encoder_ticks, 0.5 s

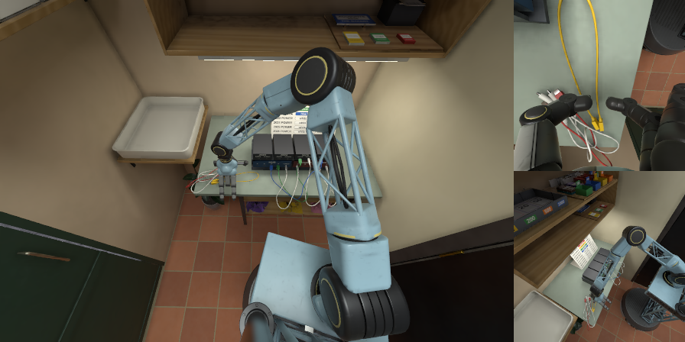R joints -23 55 39 105 -52 40 -103, 462 509 46, -1 0 -100, -96 -27 1, 21, tips 0 -23 158, 30 123 159, 0 21 160, -30 123 158. Torso joints 601. Base. Camera 8 224 899, 53 16 -83, 28 -96 0
1789,2674,2488,3243,1454,2500,871,21,0,-23,158,30,123,159,0,21,160,-30,123,158,601,0,0,2048

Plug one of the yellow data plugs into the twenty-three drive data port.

1777,2683,2472,3243,1439,2484,891,21,0,-23,158,30,125,157,0,20,160,-30,125,157,601,0,0,2048
